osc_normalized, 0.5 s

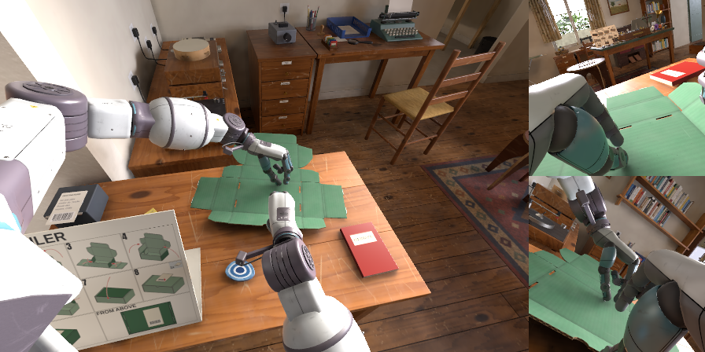R 535 183 845, 43 20 -88, 80 36 47, 38, tips 21 14 154, 22 91 155, 9 54 92. L 686 242 808, -15 -44 -89, -48 82 -32, 0, tips 21 -46 154, 24 -71 155, 8 -55 93. Base. Head 29 49. Camera 180 36 1440, 58 32 -75, 48 -88 0

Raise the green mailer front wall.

[0.018, 0.009, 0.016, 0.000, 0.000, 0.000, 0.74, 0.001, 0.063, -0.016, 0.000, 0.000, 0.000, 0.000, 0.000, 0.000, 0.000, 0.000, 0.000, 0.000, 0.000, 0.000, 0.62, 0.008, 0.005, -0.006, 0.000, 0.000, 0.000, 0.000, 0.000, 0.000, 0.000, 0.000, 0.000, 0.000, 0.000]
